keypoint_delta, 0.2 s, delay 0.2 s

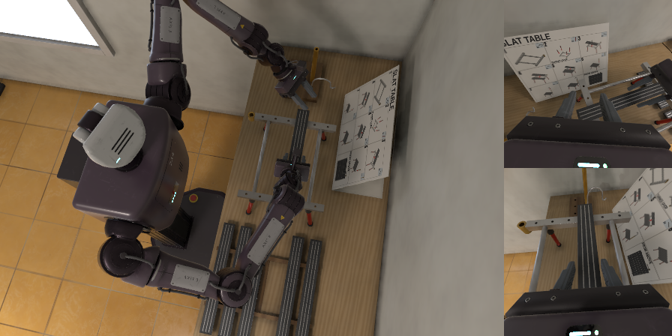R 64 1330 481, 14 71 69, 98 0 -20, 48. L 111 1223 647, 58 71 -40, -56 -1 -83, 45. Base. Camera 1541, -6 95 32, 100 6 0

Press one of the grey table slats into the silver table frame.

R501496499490500503509500499 L500500500500500500500500500 B500500500
